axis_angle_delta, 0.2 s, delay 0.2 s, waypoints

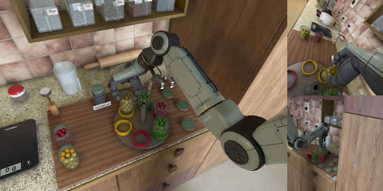R 636 122 126, 0 0 -100, 64 77 0, 45, tips 20 23 149, 31 85 150, 7 89 150, -14 51 67. Base. Camera 185 336 654, 58 -38 -73, -51 -86 4

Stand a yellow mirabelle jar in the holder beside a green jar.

position: -0.3 0.4 -1.7; rotation: -0.37 -0.93 0.00 2.1; gripper: 3.1; thumb: 0.0 2.5 -0.5; index: -0.2 -1.0 -0.2; middle: 0.0 -1.4 -0.4; ring: 0.0 -0.1 0.1
base: 0.1 0.0 0.0
